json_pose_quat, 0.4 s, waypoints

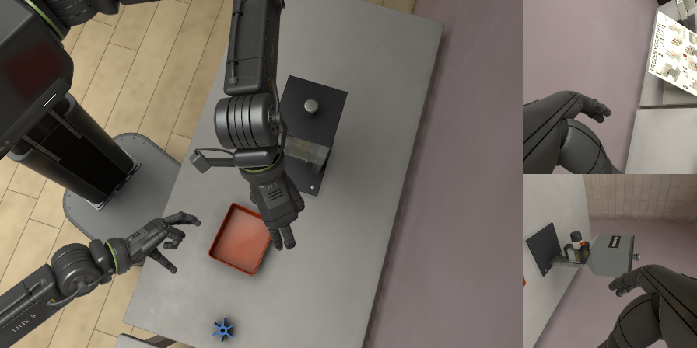R 463 5 336, 71 28 -64, -26 96 14, 81, tips 13 -11 103, 20 89 104, 5 90 105, -9 33 56, -18 32 50. L 573 130 513, 0 0 -100, -91 42 0, 81, tips 13 11 103, 20 -89 104, 5 -89 105, -9 -34 55, -18 -32 50. Base. Camera 639 26 1251, -16 20 -97, 78 63 0
{"right": {"position": [0.463, 0.005, 0.336], "rotation": [0.408, -0.089, 0.901, 0.118], "gripper": 0.081, "thumb": [0.013, -0.011, 0.103], "index": [0.020, 0.089, 0.104], "middle": [0.005, 0.090, 0.105], "ring": [-0.009, 0.033, 0.056], "little": [-0.018, 0.032, 0.050]}, "left": {"position": [0.573, 0.130, 0.513], "rotation": [0.002, 0.536, -0.844, -0.001], "gripper": 0.081, "thumb": [0.013, 0.011, 0.103], "index": [0.020, -0.089, 0.104], "middle": [0.005, -0.089, 0.105], "ring": [-0.009, -0.034, 0.055], "little": [-0.018, -0.032, 0.050]}, "base": [0.000, 0.000, 0.000]}

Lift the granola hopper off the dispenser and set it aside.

{"right": {"position": [0.463, 0.005, 0.268], "thumb": [0.013, -0.010, 0.103]}, "left": {"position": [0.574, 0.131, 0.445], "thumb": [0.013, 0.010, 0.103], "middle": [0.005, -0.090, 0.105], "ring": [-0.009, -0.034, 0.056]}}
